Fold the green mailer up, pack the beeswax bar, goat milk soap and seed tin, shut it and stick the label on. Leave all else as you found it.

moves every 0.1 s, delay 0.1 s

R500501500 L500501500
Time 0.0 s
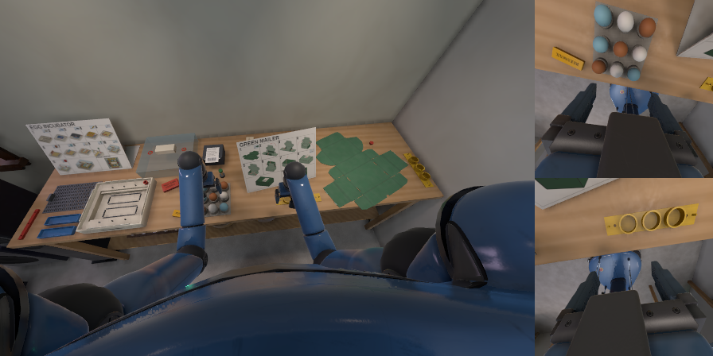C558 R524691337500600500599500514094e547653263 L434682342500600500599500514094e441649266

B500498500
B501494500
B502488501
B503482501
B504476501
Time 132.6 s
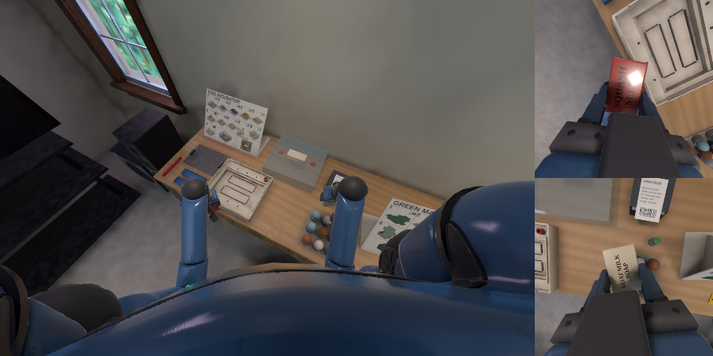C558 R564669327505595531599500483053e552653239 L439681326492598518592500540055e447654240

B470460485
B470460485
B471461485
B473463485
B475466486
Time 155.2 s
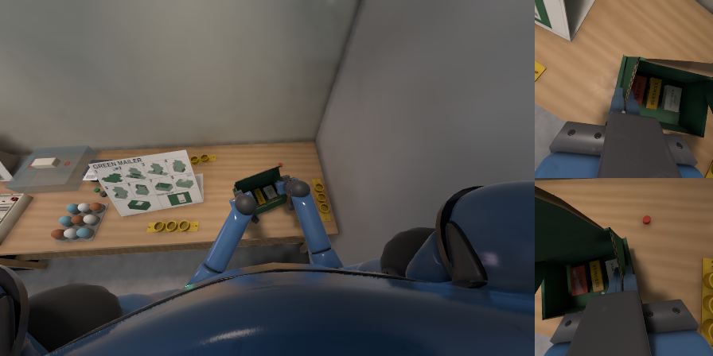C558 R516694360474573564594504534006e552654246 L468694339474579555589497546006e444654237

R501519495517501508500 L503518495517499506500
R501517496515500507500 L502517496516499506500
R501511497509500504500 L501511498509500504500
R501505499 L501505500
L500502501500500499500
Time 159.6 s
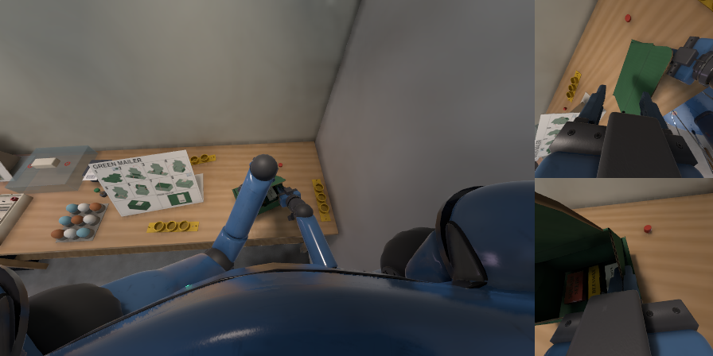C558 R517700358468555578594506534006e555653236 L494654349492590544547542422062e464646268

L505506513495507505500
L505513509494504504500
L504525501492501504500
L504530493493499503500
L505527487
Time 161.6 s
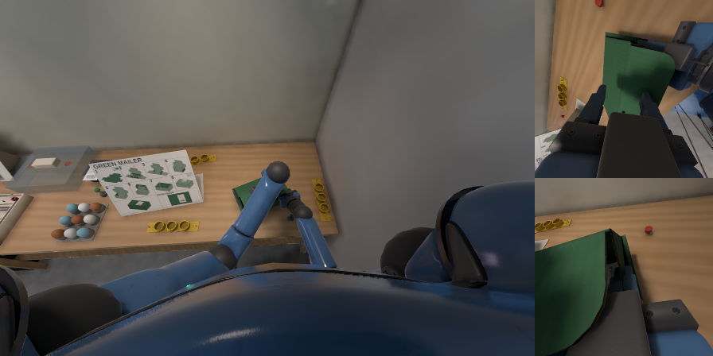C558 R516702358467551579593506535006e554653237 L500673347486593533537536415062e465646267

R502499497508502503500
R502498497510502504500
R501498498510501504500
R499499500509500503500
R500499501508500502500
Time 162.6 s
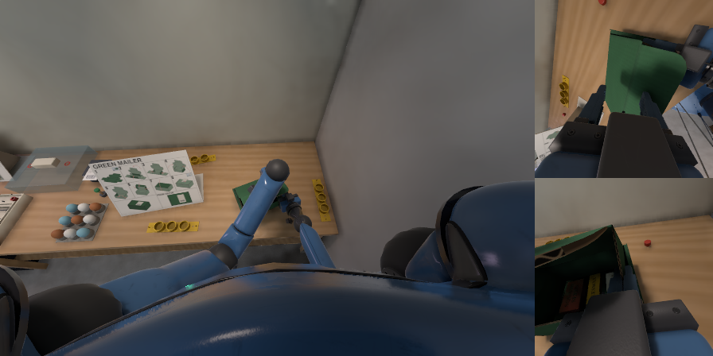C558 R517701357467531589594505533006e556652234 L499672347485593533538536415062e465646266

R499501499499499500500 L500499501
R499501499498499500500 L499497503
R501502499497500499500 L499496503
R501502499497501498500 L499496503
R501501499497501498500 L499495503
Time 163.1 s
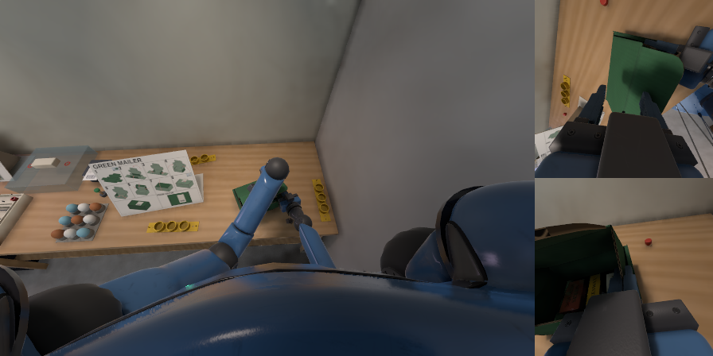C558 R517700357467534588594506534006e556652234 L499670348485593533538536415062e466646268

R500501499496500498500 L498494504
R500499500495500498500 L497494507
R500497501494500498500 L497495506
R500496502493500497500
R500497502495501498500
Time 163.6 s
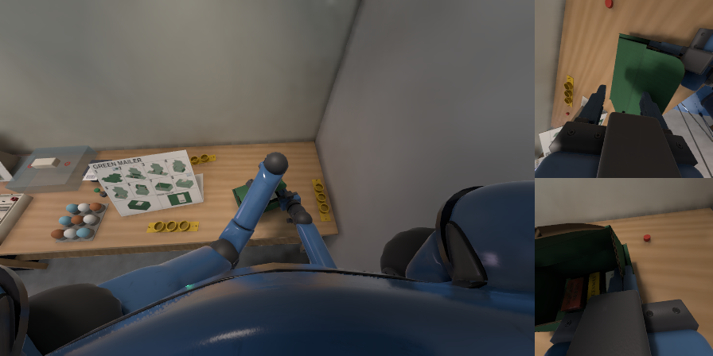C558 R517699357468544584594505533006e556652234 L498667351485593533538536415062e466644270

R500499501
hold
hold
hold
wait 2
R501500501
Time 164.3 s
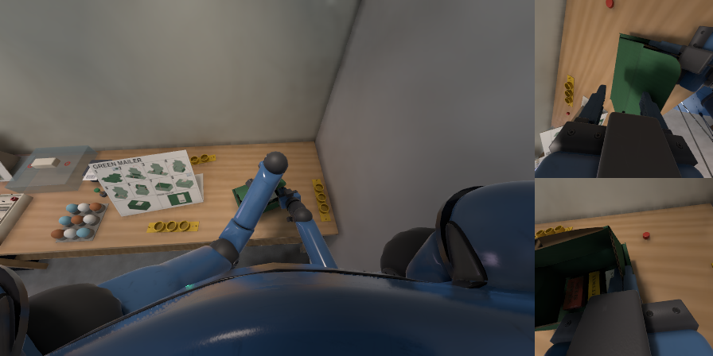C558 R517698357469547583595505532006e556652234 L498666351485593533538537415062e466644270

hold
hold
R500500500500500499516
hold
hold
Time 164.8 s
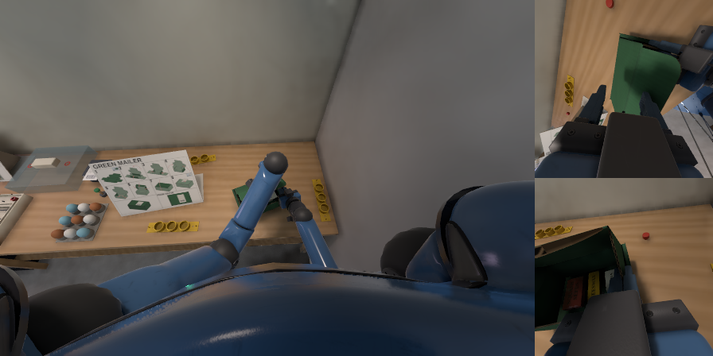C558 R517698358470547583595504532007e556652234 L498667351485593533538537415062e466644270

hold
hold
R499502499503499502500
R498503499507498504500
R499504499509497504500
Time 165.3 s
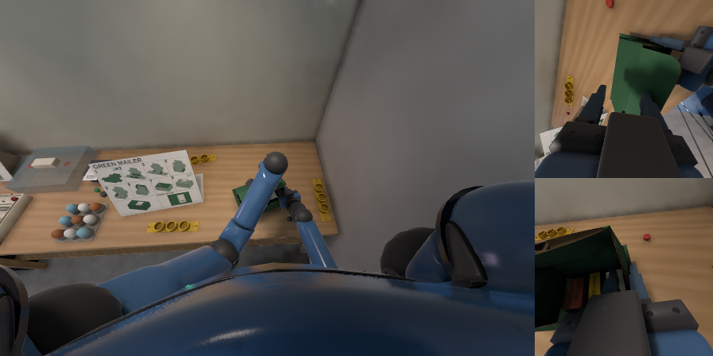C558 R516698358467542585594505534022e556652234 L498667351485593533538537415062e466644270

R500503499508497504500
R501503499506498503500
R501502500505499502500
R501502500505499502500
R500503499505499502500
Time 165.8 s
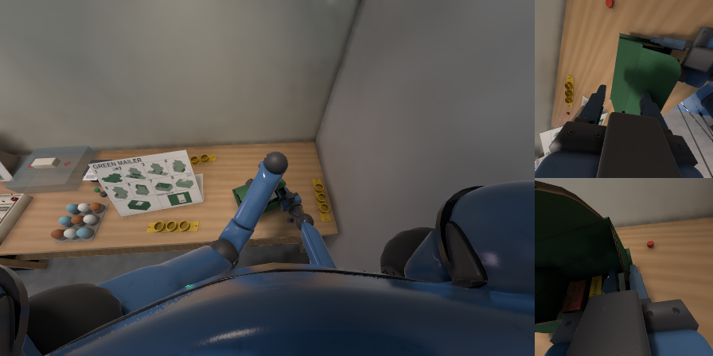C558 R516699357462530588592506538022e555652234 L498667351485593533538537415062e466644270

R500503499505500502500
R500502500505501502500
R500502500504502501500
R500502500503503500500
R499502499502503500500
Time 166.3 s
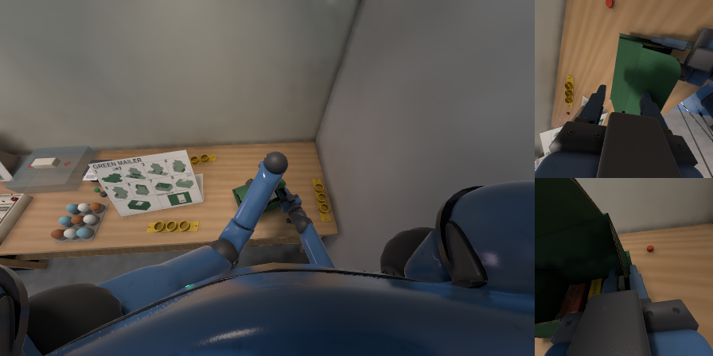C558 R517699357464522591593505536022e555652234 L498667351485593533538537415062e466644270

hold
hold
hold
R499502500500500500484
hold
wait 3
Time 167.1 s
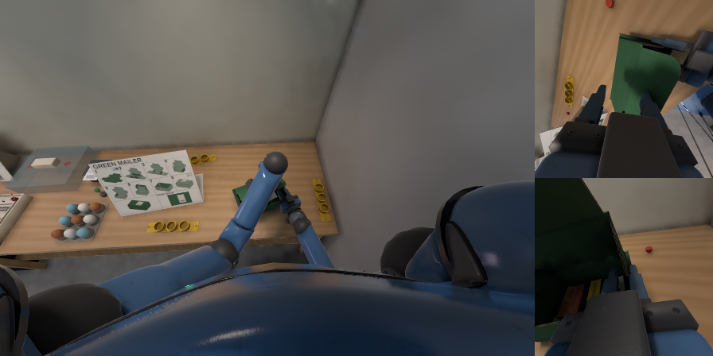C558 R517700357465522591594505534011e555652234 L498667351485593533538537415062e466644270

hold
R500501500500500500497
hold
R499501499500500500504
hold
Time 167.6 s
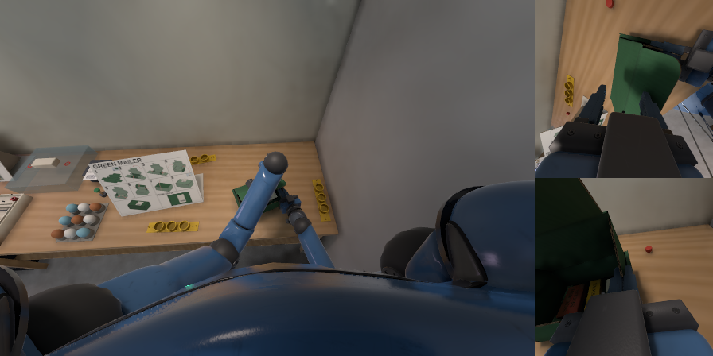C558 R517700357465522591594505535006e555652234 L498667351485593533538537415062e466644270

hold
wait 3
L502509493
L504517486
R499501500 L504524486
L503527492
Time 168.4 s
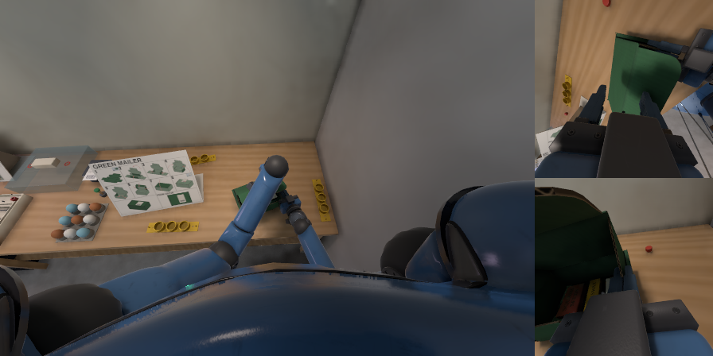C558 R517700357465522591594505535006e555652234 L499670347485593533538537415061e465646266

L501530498503500501500
L499530503507501503500
L496529508506500503500
L494526512502500501500
L493521514495500498500
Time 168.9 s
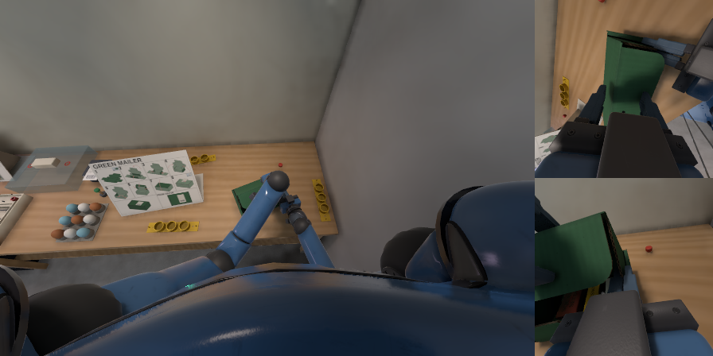C558 R516700357465522591594505535006e555652235 L498684349482590540537544418062e463648263

L493516513490500495500
L496509508492500496500
L498504503
hold
hold
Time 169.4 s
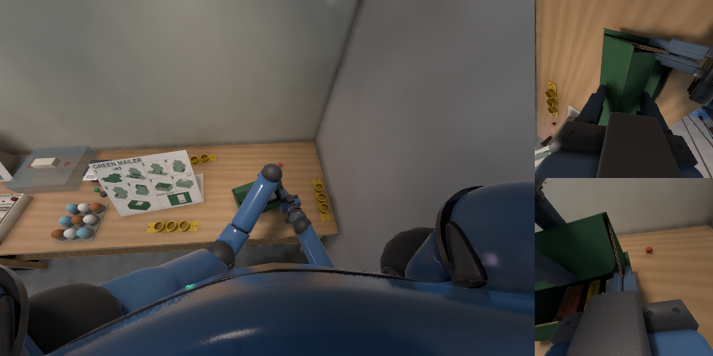C558 R516699357465522591594505535006e555652234 L496689353487595530538532413062e463646268

R500502499500501500510
hold
R499502499500500500500
hold
R500501499501499500530 L500502500500500500497
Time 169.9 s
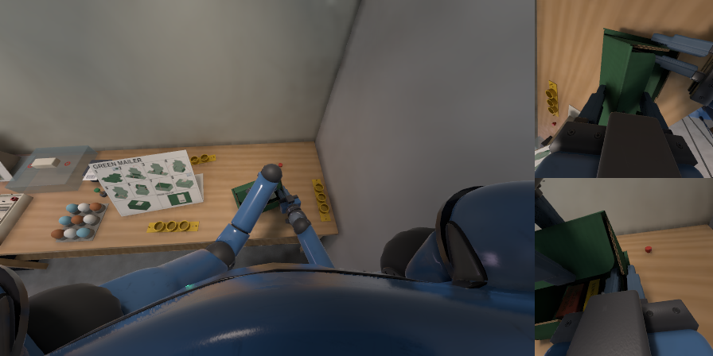C558 R517700357466522591594505534016e555652234 L496689353487594530538533414062e463646268

R505501493502497497500 L500502500500500500490
R509503485503494495500 L500502501500500500497
R509504481
R508504482501498499500 L500502499500500500508
R505506489
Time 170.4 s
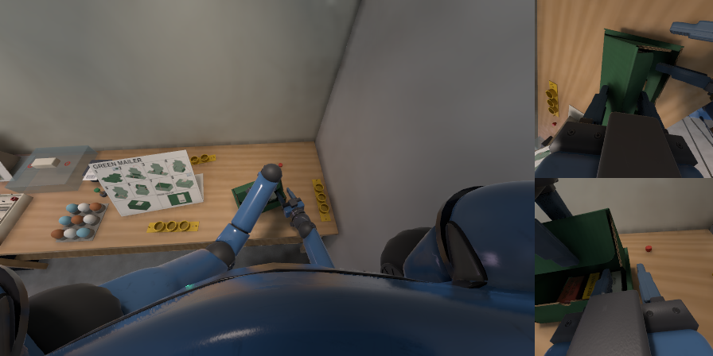C558 R520700351461521590592500540046e555651228 L496689353487594530538533414053e463646268

R502508497 L501503499501500500500
R500507500 L500510498503500501500
L500517496505500503505
L500520494509500504500
L501519493510500505500
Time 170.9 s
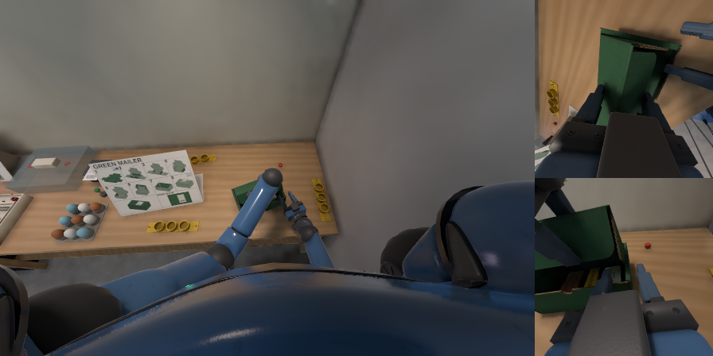C558 R521702349461520590592500540046e554651228 L497693352484592536537539416068e462648263

L503516490504500502500
L505513487496500498500
L506510486489499495500
R500501499 L506508486485499493500
R503495492 L506510487482500492500
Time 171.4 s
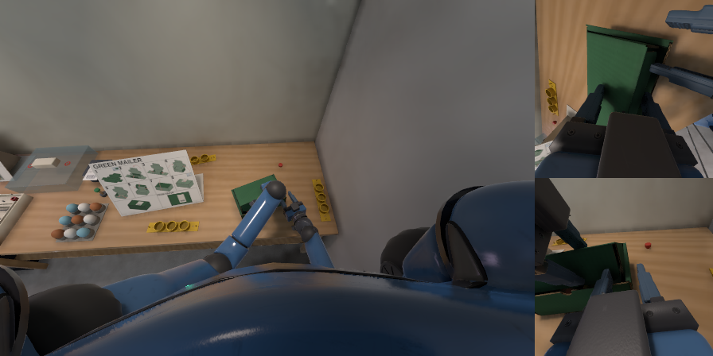C558 R521702349461520590592500540046e554651228 L499698346486593534538537415068e462649262

R507488484 L505513488482500493500
R510484477 L503516491489500495500
R512487472 L502517496496500498500
R507493481 L501516497
R502498494 L500514498
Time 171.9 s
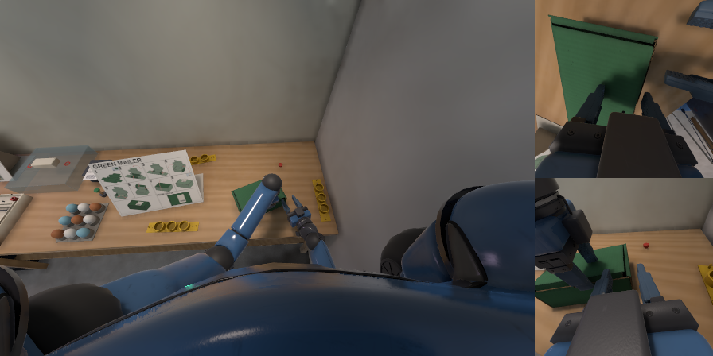C558 R526696338461521590592499540046e553646215 L501705342493599516540517410067e462647265

L500512500
L500510501
R500503501 L500510501
hold
hold
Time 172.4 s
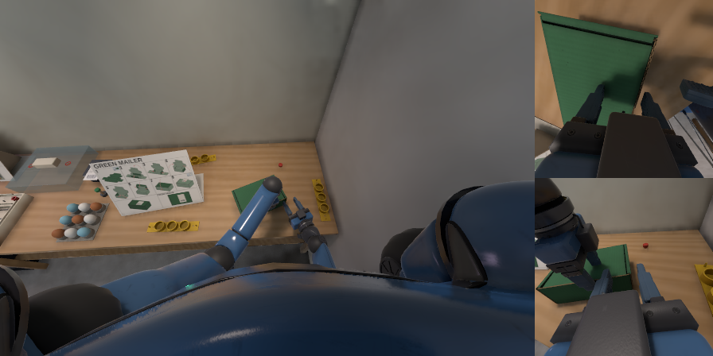C558 R526695338461520590592499540046e553646216 L501707343493598517540519410067e462647266

hold
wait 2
R500503503
R500504503
hold
hold
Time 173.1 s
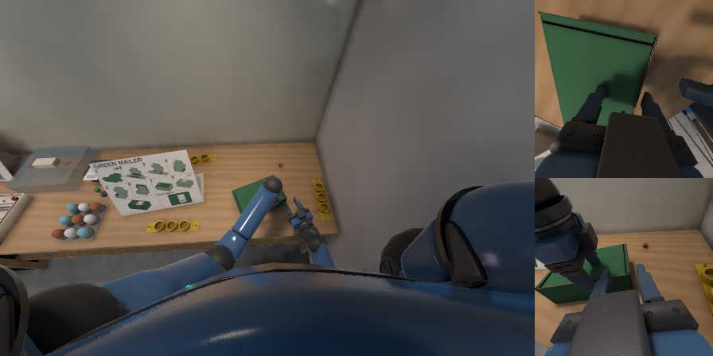C558 R526696338461520590592499540046e553646216 L501707343492598517540519410067e462647266

hold
R498499507497500499484 L500505500
R497495513494500498500 L500501500
R497492515493500497500 L500496501
R498492513493500497500 L500492500
R498492512493500497500 L500489500
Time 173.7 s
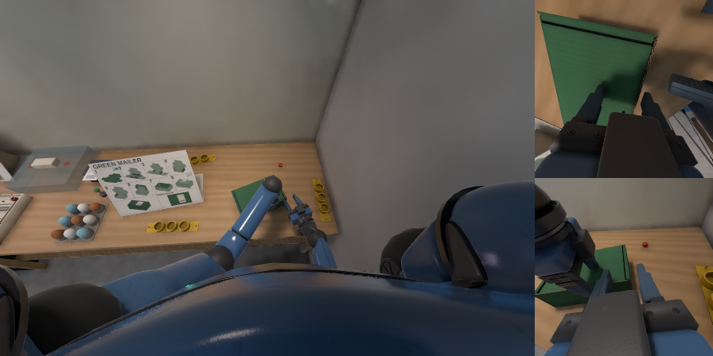C558 R525693342461529588591500540041e554647217 L501706341493599515540517410067e462647264

R498491513493500497500 L500486499
R497490516492500496500 L500481500
R498490518491500496500 L500478500
R498489520490501496500 L499478500500500500463
R497485525487501494500 L484480503502502500500
